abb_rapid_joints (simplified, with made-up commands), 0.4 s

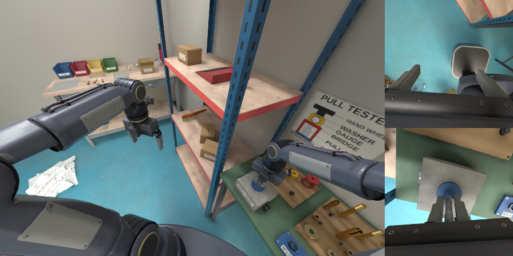R joints -12 23 1 109 -25 55 54, 415 -163 94, 0 0 -100, -44 -90 0, 20. L joints 0 -7 -1 101 -20 86 0, 331 315 267, 0 0 -100, 0 -100 0, 110. Torso joints 504. Base. Camera 51 28 666, 71 24 -66, 33 -95 0
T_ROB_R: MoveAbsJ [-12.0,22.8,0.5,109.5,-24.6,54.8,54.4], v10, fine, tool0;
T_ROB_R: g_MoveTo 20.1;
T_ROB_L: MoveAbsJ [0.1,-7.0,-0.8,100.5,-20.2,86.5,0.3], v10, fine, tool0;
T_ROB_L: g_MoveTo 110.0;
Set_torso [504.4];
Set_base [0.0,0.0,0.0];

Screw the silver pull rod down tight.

T_ROB_R: MoveAbsJ [-19.5,23.3,-9.1,109.0,-20.2,53.7,97.1], v100, fine, tool0;
T_ROB_R: g_MoveTo 35.1;
Set_base [-0.1,-0.1,0.0];
